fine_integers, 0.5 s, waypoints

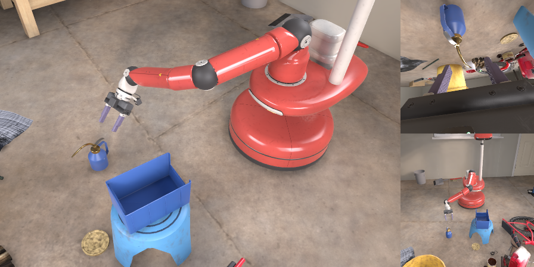R 695 -356 226, 70 11 -70, -17 99 -1, 69. Camera 1078 640 1252, -46 -51 -73, -77 64 3
69527,-35633,22626,-2080,23447,719,6931

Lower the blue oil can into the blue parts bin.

69544,-38817,19753,-2268,24664,725,6931
